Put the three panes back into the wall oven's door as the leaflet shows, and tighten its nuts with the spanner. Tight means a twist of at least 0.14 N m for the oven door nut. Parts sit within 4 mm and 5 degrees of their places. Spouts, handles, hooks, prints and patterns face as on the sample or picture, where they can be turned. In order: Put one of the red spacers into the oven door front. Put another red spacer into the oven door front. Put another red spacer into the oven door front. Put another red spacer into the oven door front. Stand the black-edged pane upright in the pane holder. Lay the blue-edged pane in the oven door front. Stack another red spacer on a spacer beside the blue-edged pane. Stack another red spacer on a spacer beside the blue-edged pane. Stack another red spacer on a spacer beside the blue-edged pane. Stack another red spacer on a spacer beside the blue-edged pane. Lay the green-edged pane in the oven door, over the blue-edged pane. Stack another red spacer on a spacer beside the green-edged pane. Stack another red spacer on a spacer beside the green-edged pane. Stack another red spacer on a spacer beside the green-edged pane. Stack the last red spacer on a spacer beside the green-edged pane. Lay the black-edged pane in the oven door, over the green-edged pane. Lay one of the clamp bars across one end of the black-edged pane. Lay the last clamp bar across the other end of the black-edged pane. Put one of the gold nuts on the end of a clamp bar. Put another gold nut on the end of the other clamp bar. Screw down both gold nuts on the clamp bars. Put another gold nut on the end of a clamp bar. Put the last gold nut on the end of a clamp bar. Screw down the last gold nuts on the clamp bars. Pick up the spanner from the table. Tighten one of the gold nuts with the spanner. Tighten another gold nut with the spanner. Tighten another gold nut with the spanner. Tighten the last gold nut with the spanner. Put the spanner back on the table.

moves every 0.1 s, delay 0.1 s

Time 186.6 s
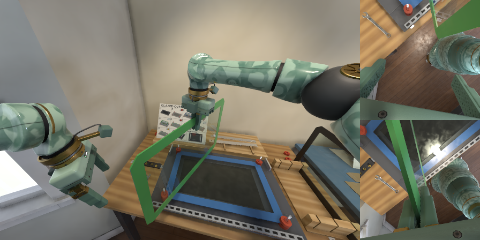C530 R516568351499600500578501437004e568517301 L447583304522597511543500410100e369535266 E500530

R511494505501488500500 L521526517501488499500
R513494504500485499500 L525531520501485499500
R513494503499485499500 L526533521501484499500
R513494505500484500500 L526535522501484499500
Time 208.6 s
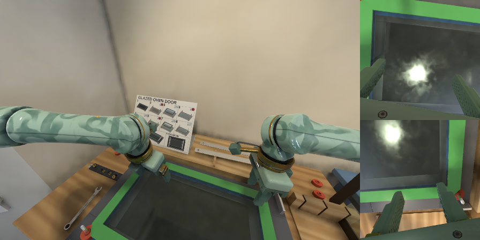C530 R555592301499600500522500598050e621541273 L477592320513596524588500453100e400530294 E500530

R500517499e502516504 L500517499e499515505
R500516498e502517504 L499515498e499515505
R500513499e502516504 L499513499e499513505
R500507500501500500500e501510503 L500508500501500500500e500507503
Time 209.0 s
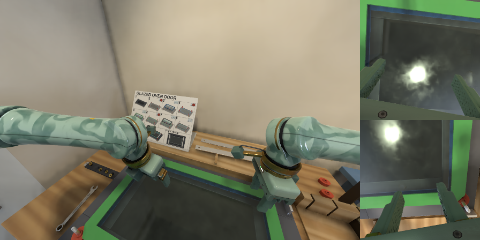C530 R555591297499600500522500598050e622540271 L477592316513596524588500453100e399528293 E500530

R500502499 L500502499
hold
hold
hold
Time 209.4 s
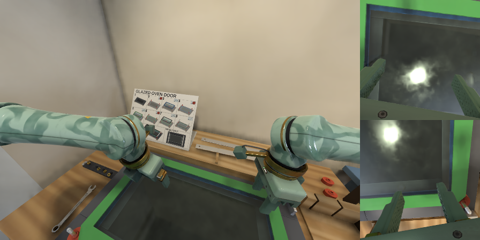C530 R555590296499600501522499598050e622540270 L477590315513596525588501453100e399527292 E500530

hold
R500500499500503499500
R500500498499506498500
R501499498498509496500
